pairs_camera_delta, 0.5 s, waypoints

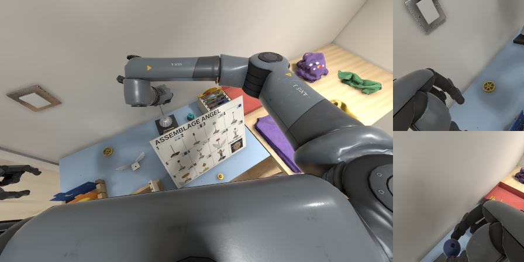R -170 -137 600, -30 25 92, 67 -63 39, 12, tips 16 25 123, 25 64 125, 6 44 67, -13 42 60. L -558 170 434, 16 45 88, 13 87 -47, 28, tips 17 -16 124, 26 -76 125, 6 -44 74, -13 -40 67. Base. Head -7 61. Camera 682, 0 -48 -88

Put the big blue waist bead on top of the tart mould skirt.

R: position x=+1 y=+4 z=+7 rotation rx=+0.0 ry=-0.5 rz=+0.2 grip=-12 thumb thumb_x=+1 thumb_y=+4 thumb_z=-1 index index_x=+0 index_y=-4 index_z=-1 middle middle_x=+0 middle_y=+0 middle_z=-1 ring ring_x=+0 ring_y=+0 ring_z=+0 | L: position x=+0 y=+0 z=+0 grip=-1 thumb thumb_x=+0 thumb_y=+0 thumb_z=+0 index index_x=+0 index_y=+0 index_z=+0 middle middle_x=+0 middle_y=+0 middle_z=+0 ring ring_x=+0 ring_y=+0 ring_z=-1 | base forward=+0 left=+0 turn_left=+0.0
